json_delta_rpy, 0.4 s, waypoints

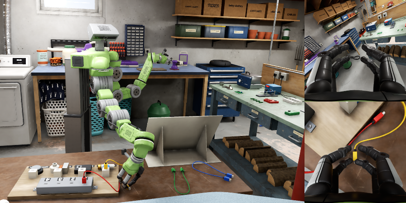R 290 -666 32, -31 24 -92, 63 77 -1, 15, tips 19 -16 146, 18 15 146, -18 6 140, -18 -15 146. L 496 642 457, 54 83 -10, 71 -52 -48, 29, tips 18 23 147, 18 -23 146, -18 -23 146, -18 23 146. Base. Camera 413 -1797 726, -2 97 -26, 100 3 4

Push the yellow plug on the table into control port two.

{"right": {"position": {"x": -3.6, "y": 2.3, "z": -8.0}, "rotation": {"roll": 0.8, "pitch": 0.7, "yaw": 0.0}, "grip": 0.00, "thumb": {"thumb_x": 0.0, "thumb_y": 15.7, "thumb_z": -5.8}, "index": {"index_x": 0.0, "index_y": -21.8, "index_z": -9.6}, "middle": {"middle_x": 0.0, "middle_y": -10.4, "middle_z": -1.7}, "ring": {"ring_x": 0.0, "ring_y": 22.1, "ring_z": -9.6}}, "left": {"position": {"x": 0.2, "y": -1.3, "z": 0.7}, "rotation": {"roll": 0.1, "pitch": 0.0, "yaw": 0.0}}, "base": {"forward": -0.1, "left": 0.1, "turn_left": 0.0}}
